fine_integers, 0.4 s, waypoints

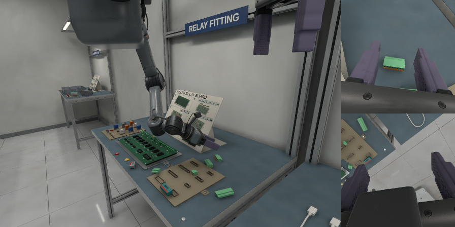R 329 -359 462, 0 0 -100, 0 -100 0, 94. L 371 50 76, 87 -3 -50, -3 -100 0, 51. Base. Camera 94 -671 443, 11 95 -28, 99 -13 -4
32945,-35942,46202,-31409,-2,-3,9400,37059,4978,7562,27089,-438,15642,5052,0,0,0

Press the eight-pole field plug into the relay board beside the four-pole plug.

32932,-35959,46204,-31411,-3,0,9400,37062,4842,3901,27078,-425,15634,5052,4,-1,-2
